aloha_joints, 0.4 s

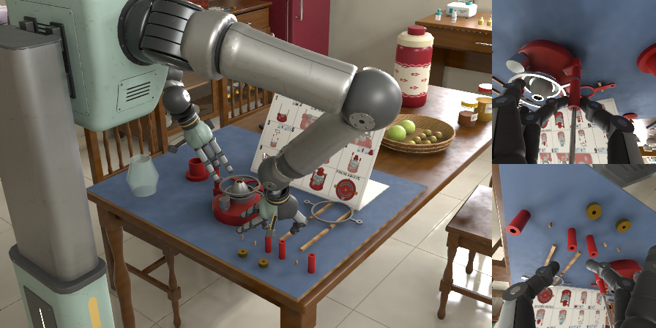R joints 60 69 -122 124 -4 -38 -12, 358 -248 104, 39 22 -90, -48 88 0, 38, tips 0 -31 145, 23 103 129, 0 25 146, -23 101 131. L joints 78 35 -119 114 -36 -39 31, 467 81 149, 37 -23 -90, 51 86 -1, 11, tips 0 16 144, 23 -78 145, 0 -13 146, -23 -77 145. Torso joints 889. Base. Camera -575 -951 863, 68 59 -44, 65 -76 -3
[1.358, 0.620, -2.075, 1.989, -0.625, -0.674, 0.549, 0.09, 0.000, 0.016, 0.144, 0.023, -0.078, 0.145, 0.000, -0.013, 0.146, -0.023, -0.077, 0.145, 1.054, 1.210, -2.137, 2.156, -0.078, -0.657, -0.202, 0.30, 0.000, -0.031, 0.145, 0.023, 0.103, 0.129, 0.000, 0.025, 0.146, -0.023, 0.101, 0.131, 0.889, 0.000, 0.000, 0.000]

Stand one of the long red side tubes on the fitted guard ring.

[1.357, 0.619, -2.075, 1.988, -0.626, -0.673, 0.550, 0.00, 0.000, 0.006, 0.141, 0.023, -0.079, 0.145, 0.000, 0.001, 0.140, -0.023, -0.077, 0.145, 1.049, 1.205, -2.137, 2.149, -0.073, -0.655, -0.204, 0.27, 0.000, -0.028, 0.144, 0.023, 0.103, 0.128, 0.000, 0.024, 0.146, -0.023, 0.102, 0.130, 0.889, 0.000, 0.000, 0.000]
